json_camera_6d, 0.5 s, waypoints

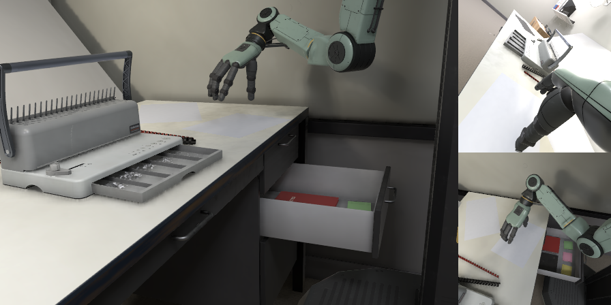R 21 -172 1382, -15 95 26, -70 8 -71, 115, tips 19 -13 148, 27 125 149, 5 126 150, -16 126 145. Camera 619, -3 -96 -27
{"arm": {"position": [0.021, -0.172, 1.382], "rotation": [0.697, 0.289, -0.656, -0.701, 0.080, -0.709], "gripper": 0.115, "thumb": [0.019, -0.013, 0.148], "index": [0.027, 0.125, 0.149], "middle": [0.005, 0.126, 0.150], "ring": [-0.016, 0.126, 0.145]}}

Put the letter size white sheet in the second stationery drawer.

{"arm": {"position": [0.033, -0.167, 1.397], "rotation": [0.785, 0.265, -0.560, -0.608, 0.152, -0.779], "gripper": 0.115, "thumb": [0.019, -0.013, 0.148], "index": [0.027, 0.125, 0.149], "middle": [0.005, 0.126, 0.150], "ring": [-0.016, 0.126, 0.145]}}
